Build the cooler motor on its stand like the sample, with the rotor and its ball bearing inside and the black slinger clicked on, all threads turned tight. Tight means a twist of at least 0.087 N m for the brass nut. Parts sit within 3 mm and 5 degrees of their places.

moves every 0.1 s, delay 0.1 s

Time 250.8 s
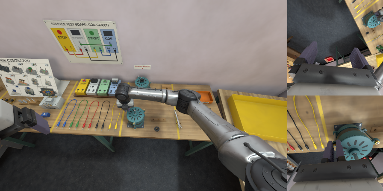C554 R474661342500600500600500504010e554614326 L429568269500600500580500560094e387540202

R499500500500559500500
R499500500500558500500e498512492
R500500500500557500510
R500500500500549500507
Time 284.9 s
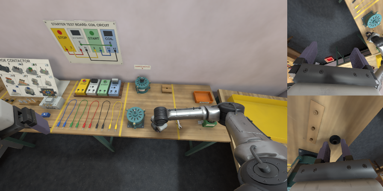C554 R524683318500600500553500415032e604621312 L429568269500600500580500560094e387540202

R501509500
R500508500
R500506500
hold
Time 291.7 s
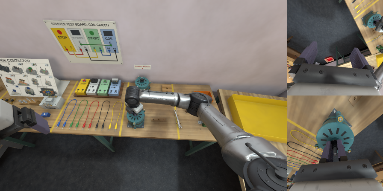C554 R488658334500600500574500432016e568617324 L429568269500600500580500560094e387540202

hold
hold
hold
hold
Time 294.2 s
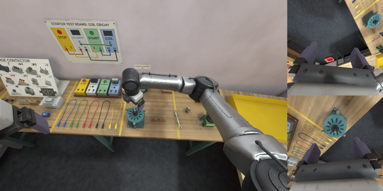C554 R488630334500600500574500432094e568599333 L429568269500600500580500560094e387540202

hold
hold
hold
hold
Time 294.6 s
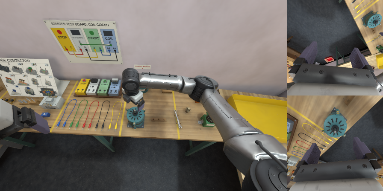C554 R488630334500600500574500432094e568599333 L429568269500600500580500560094e387540202

done
